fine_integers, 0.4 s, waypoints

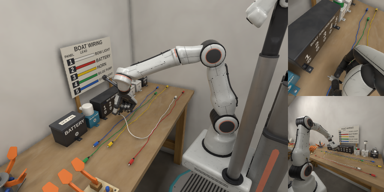R 591 254 880, 19 40 -90, 25 -90 -35, 0, tips 25 52 155, 26 79 157, 9 64 89, -14 61 79, -31 60 72. Base. Camera -109 814 1459, 58 -67 -46, -77 -64 -3
59130,25374,88038,-27148,-3001,-3350,0,2473,5176,15466,2600,7931,15691,925,6358,8854,-1429,6095,7927,-3145,5959,7215,0,0,0

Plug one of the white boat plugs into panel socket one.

63253,23971,85106,-27402,-2017,-3401,0,2565,6156,14964,2790,6986,15219,925,6360,8845,-1492,6075,7947,-3065,5906,7253,0,-27,-1
